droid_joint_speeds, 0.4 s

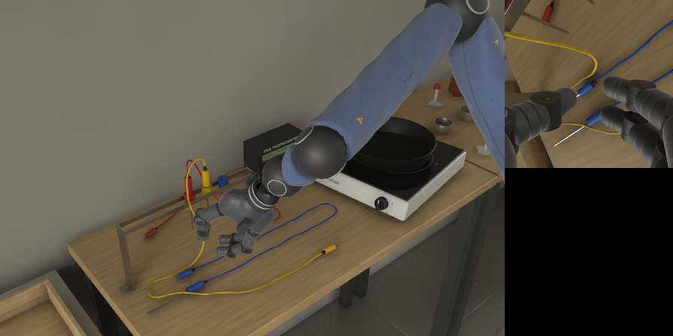R joints 145 10 -112 115 -63 8 -14, 705 110 972, 60 5 -80, -70 -46 -55, 23, tips 0 -23 177, 15 22 178, -15 22 178. Torso joints 344. Base. Camera 127 800 1727, 48 -69 -54, -83 -56 -1

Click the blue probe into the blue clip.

[-0.25, -0.12, 0.03, -0.49, -0.08, 0.68, 0.57, 0.85, 0.000, 0.000, 0.000, 0.000, 0.000, 0.000, 0.000, 0.000, 0.000, -0.002, 0.000, 0.000, 0.000]
